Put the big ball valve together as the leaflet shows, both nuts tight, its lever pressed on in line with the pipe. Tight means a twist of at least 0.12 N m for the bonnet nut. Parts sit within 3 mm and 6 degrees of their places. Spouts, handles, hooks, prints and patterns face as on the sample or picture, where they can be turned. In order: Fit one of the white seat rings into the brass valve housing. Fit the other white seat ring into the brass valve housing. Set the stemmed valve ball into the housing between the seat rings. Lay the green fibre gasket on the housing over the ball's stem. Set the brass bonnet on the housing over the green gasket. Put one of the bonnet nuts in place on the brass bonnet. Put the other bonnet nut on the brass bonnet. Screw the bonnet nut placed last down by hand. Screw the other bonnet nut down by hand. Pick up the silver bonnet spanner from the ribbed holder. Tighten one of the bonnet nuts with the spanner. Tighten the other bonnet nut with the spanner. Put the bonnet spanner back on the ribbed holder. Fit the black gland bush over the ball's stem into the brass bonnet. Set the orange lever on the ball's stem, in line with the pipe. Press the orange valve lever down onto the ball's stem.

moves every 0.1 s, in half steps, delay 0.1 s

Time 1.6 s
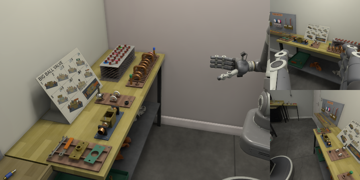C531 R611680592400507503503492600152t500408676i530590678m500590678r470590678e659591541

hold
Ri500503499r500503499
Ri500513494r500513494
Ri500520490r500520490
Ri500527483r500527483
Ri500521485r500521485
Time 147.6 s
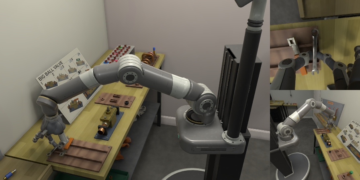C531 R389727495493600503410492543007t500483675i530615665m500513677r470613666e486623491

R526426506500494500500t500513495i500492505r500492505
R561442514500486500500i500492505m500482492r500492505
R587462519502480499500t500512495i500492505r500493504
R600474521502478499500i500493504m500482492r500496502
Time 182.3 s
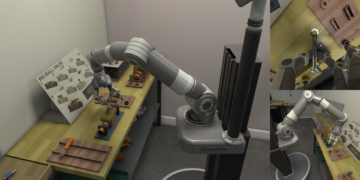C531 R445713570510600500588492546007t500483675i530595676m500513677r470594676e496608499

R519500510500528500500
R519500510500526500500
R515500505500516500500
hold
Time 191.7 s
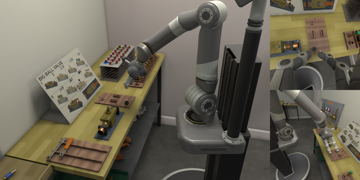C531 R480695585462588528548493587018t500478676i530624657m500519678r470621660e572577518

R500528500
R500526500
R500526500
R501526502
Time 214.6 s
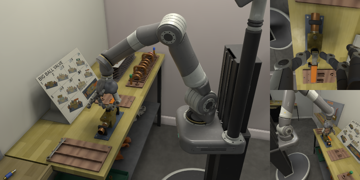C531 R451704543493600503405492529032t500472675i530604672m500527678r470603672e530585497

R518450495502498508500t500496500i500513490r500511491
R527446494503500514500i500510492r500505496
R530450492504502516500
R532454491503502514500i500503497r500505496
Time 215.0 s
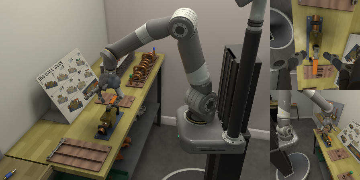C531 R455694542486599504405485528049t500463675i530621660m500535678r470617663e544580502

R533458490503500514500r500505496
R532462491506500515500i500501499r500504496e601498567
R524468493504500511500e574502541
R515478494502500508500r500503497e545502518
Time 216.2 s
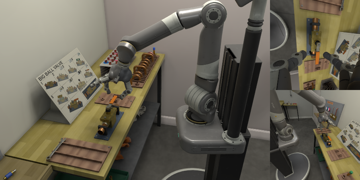C531 R464682539471595509409469527049t500463675i530625657m500535678r470619662e574578519

Rr500503497
Rr500506494
hold
hold
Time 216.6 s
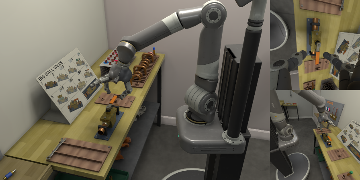C531 R464682539471595509409469527049t500463675i530625657m500535678r470618663e574578519

done
